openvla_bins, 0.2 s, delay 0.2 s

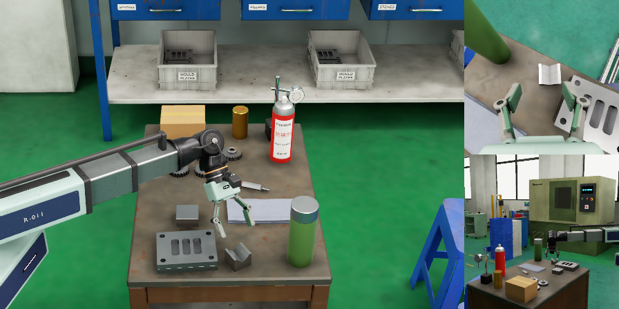R 10 188 1779, 33 94 2, -84 30 -44, 74. Base. Camera 1263, 1 -81 -58

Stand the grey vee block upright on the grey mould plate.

128 132 128 128 128 128 197 128 128 128
